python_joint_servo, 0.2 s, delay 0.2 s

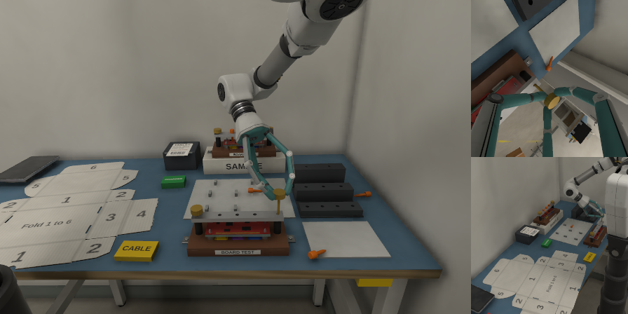R joints 78 60 -113 86 -96 105 -1, 286 -466 121, -64 -38 -67, -58 -33 75, 20, tips 0 -12 197, 17 6 199, -18 6 199. Torso joints 530. Base. Camera -218 -435 435, 91 11 -41, 10 -99 -4
arm.servo_j([1.358, 1.054, -1.966, 1.508, -1.683, 1.829, -0.014])
arm.gripper.move(0.020)
arm.move_thumb(0.000, -0.012, 0.197)
arm.move_index(0.017, 0.006, 0.199)
arm.move_middle(-0.018, 0.006, 0.199)
torso.move(0.530)
base.move(0.000, 0.000, 0.000)

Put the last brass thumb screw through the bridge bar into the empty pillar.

arm.servo_j([1.341, 1.042, -1.967, 1.490, -1.686, 1.812, -0.015])
arm.gripper.move(0.006)
arm.move_index(0.006, 0.004, 0.195)
arm.move_middle(-0.008, 0.004, 0.195)
